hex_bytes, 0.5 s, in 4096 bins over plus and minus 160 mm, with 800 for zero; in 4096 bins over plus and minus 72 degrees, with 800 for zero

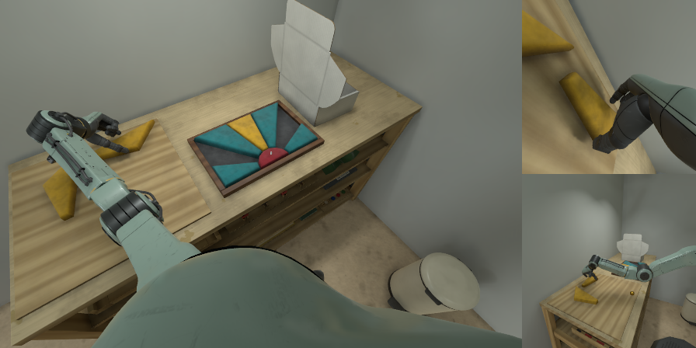R -519 610 583, 42 87 27, -55 0 84, 59, tips 19 3 149, 19 109 150, 8 52 89, -13 48 79. Base. Camera 656, 0 82 58, 100 0 0

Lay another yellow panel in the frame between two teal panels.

84B7FE87B80080080094B7FC8568007FE788800800800800800800800800800800
